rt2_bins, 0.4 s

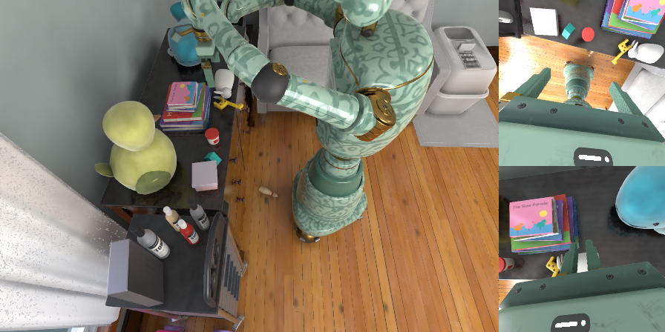R 628 -297 1071, 58 6 -81, 15 -99 3, 16. L 520 64 1256, 0 0 -100, 0 -100 0, 110. Camera 318 780 1833, 9 -53 -84, -100 -7 -6

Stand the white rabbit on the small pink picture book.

0 120 133 119 84 138 157 182 128 128 128 128 128 128 0
